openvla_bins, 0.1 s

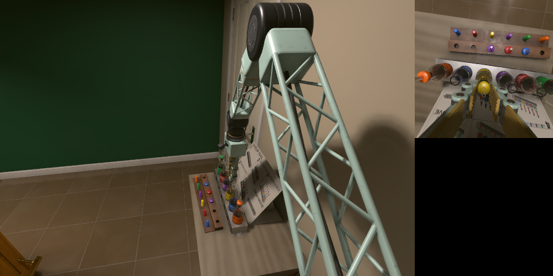R 135 201 1076, 0 86 52, -16 -51 84, 27. Base. Camera 967, 0 -85 -52

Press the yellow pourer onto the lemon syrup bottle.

128 132 131 128 128 128 0 128 128 128
